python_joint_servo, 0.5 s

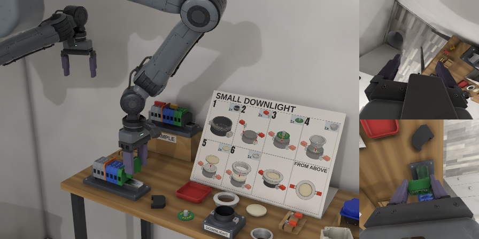R joints -16 80 -54 123 -26 -40 31, 119 -365 87, 0 0 -100, -94 34 0, 55. L joints 24 -11 -40 88 19 -114 24, 460 -54 268, 0 0 -100, 0 -100 0, 94. Torso joints 612. Base. Camera -1054 -744 707, 91 19 -36, 20 -98 0
right.servo_j([-0.281, 1.401, -0.937, 2.148, -0.462, -0.695, 0.546])
right.gripper.move(0.055)
left.servo_j([0.420, -0.192, -0.705, 1.527, 0.332, -1.990, 0.411])
left.gripper.move(0.094)
torso.move(0.612)
base.move(0.000, 0.000, 0.000)

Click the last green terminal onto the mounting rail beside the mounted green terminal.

right.servo_j([-0.299, 1.356, -0.957, 2.128, -0.415, -0.727, 0.509])
right.gripper.move(0.045)
